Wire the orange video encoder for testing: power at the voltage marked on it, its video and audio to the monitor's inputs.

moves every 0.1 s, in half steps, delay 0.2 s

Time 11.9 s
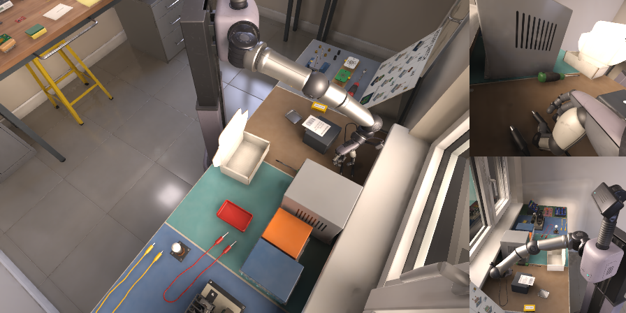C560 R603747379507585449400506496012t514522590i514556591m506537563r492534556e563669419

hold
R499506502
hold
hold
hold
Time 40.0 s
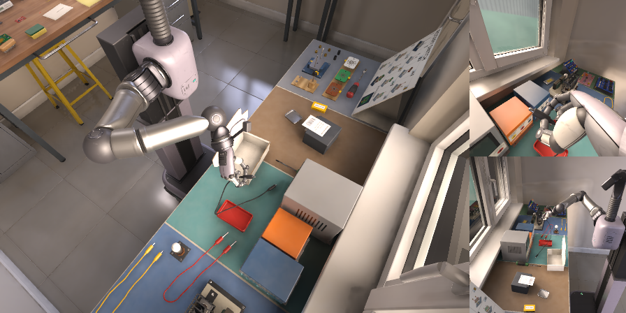C560 R502681335562578490467514407001t514529590i518548591m506538553r492537546e412639340

R475636481516504508500
R485636473514504507500i501496498
R496636466512504505500t501506498e521538493
R509634459509502504500t501507497i501494497
R517630453507502502500t501508496i501493496
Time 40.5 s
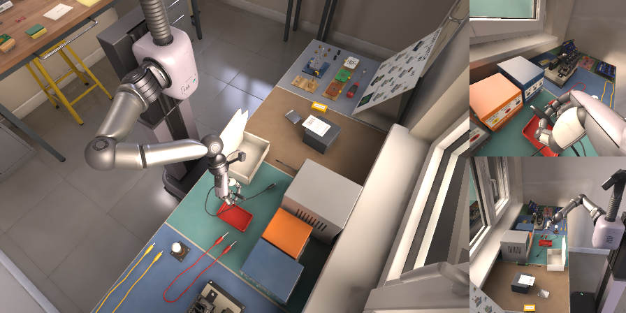C560 R496709331557582498462523410002t516528591i515548591m506538553r492537546e409647339

R531620447t501509496i502492495
R540608445t501510496i502491495
R548586450t501511495i502490494
R546562458
R533534474i501489493
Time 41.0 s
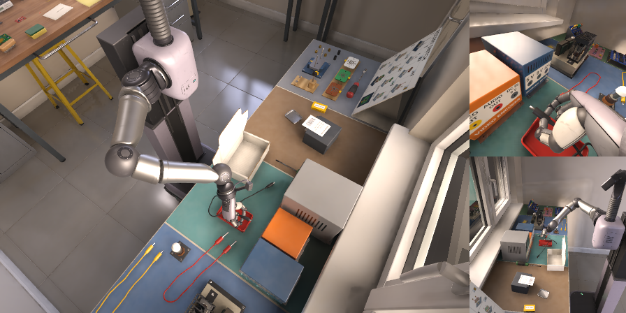C560 R502735320555583500461526412001t515529590i517548591m506538553r492537546e423655338

R518514488
Rt502508496i500491494
Rt502505498i501494497
Rt502504499i501495498
hold
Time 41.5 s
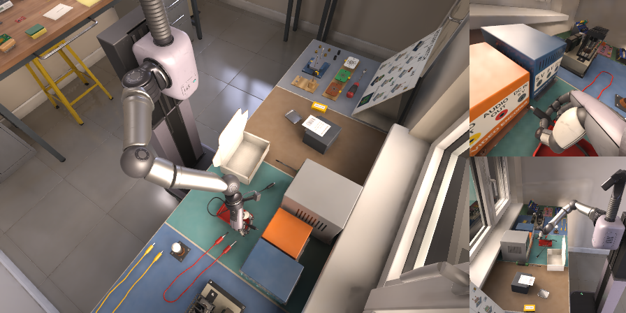C560 R506740316556583500461526412001t515529590i515548591m506538553r492537546e428657339

Ri501495497
Rt500505498
hold
hold
hold
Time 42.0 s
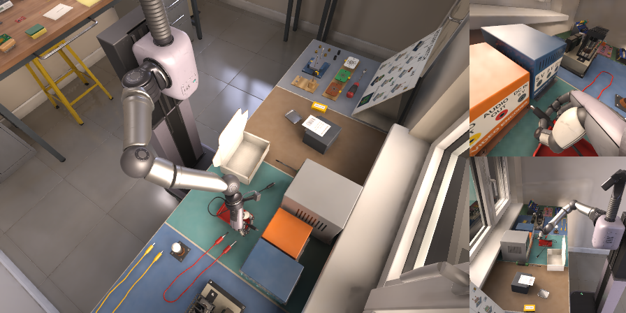C560 R506740316556583500461526412002t516528591i515548591m506538553r492537546e428657339

R505498497505506511500
R510498491511512520500
R518496488511512522500
R521496487510510518500
R520496489
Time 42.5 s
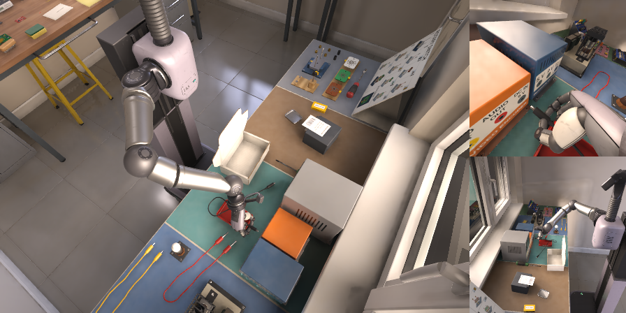C560 R507740315550586501456526414002t516528591i515548591m506538553r492537546e431657339

R516496490
R513498493
R511498493
R511498495
R509498496
